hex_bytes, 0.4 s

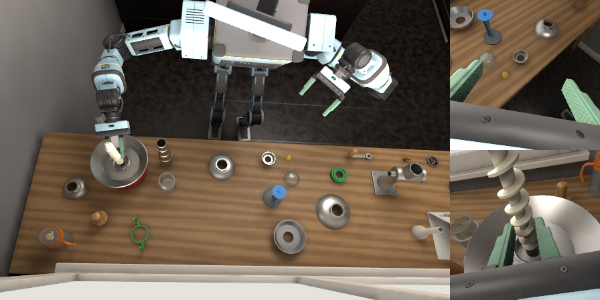R -304 1041 365, 17 37 -91, -98 0 -19, 28. L 413 929 557, -54 65 -53, -60 14 79, 110. Base. Camera 2013, 8 93 36, 100 -9 0

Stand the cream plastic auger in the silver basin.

80080180081A8027F59BD800800800800800800000800800800
